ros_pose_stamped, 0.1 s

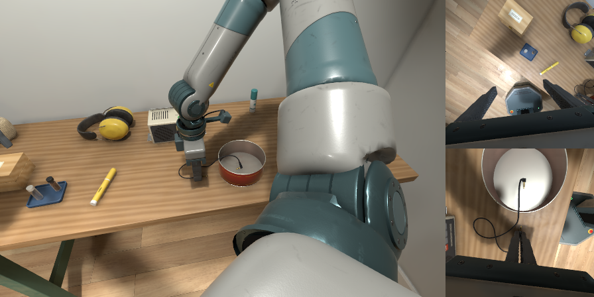R 397 -373 12, 0 0 -100, -70 71 0, 5. L 602 -23 260, 0 0 -100, 0 -100 0, 128. Camera 101 -70 536, 40 -59 -70, -83 -56 0
right_pose: {position: {x: 0.3974, y: -0.3733, z: 0.0125}, orientation: {x: -0.379, y: 0.926, z: 0.000, w: 0.001}}
right_gripper: {position: 0.0051}
left_pose: {position: {x: 0.6023, y: -0.0234, z: 0.2596}, orientation: {x: -1.000, y: 0.000, z: 0.001, w: 0.001}}
left_gripper: {position: 0.1280}

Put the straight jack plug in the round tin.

right_pose: {position: {x: 0.3973, y: -0.3726, z: 0.0283}, orientation: {x: -0.379, y: 0.926, z: 0.000, w: 0.001}}
right_gripper: {position: 0.0004}
left_pose: {position: {x: 0.6022, y: -0.0233, z: 0.2595}, orientation: {x: -1.000, y: 0.000, z: 0.001, w: 0.001}}
